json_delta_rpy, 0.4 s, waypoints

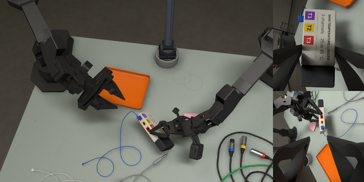R 323 -182 1005, 7 73 -68, 39 -65 -66, 38. L 382 -55 899, -2 -82 -58, -40 53 -75, 64. Camera 794 -102 1836, -52 -2 -85, 0 100 -2

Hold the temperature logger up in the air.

{"right": {"position": {"x": 2.5, "y": 37.3, "z": -34.1}, "rotation": {"roll": -0.6, "pitch": 0.3, "yaw": -0.1}, "grip": 0.58}, "left": {"position": {"x": 2.2, "y": 0.3, "z": 1.2}, "rotation": {"roll": -1.0, "pitch": -1.7, "yaw": -0.3}, "grip": 0.91}}
